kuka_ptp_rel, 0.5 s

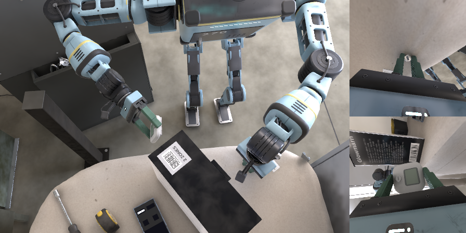R joints 109 97 -90 132 110 -4 46, 485 -309 82, 77 60 -22, 2 -37 -93, 77. L joints 124 -4 -86 47 89 -95 -9, 619 -17 13, 0 0 -100, -86 -51 0, 19. Torso joints 351. Camera 828 -241 919, -41 1 -91, 10 99 -4

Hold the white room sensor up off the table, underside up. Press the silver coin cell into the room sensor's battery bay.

R: PTP_REL {A1 -4.76, A2 -12.13, A3 -8.38, A4 3.55, A5 -8.68, A6 29.69, A7 22.29}
R: GRIP(67.4)
L: PTP_REL {A1 2.50, A2 0.03, A3 1.77, A4 0.19, A5 0.70, A6 -2.83, A7 0.34}
L: GRIP(14.5)
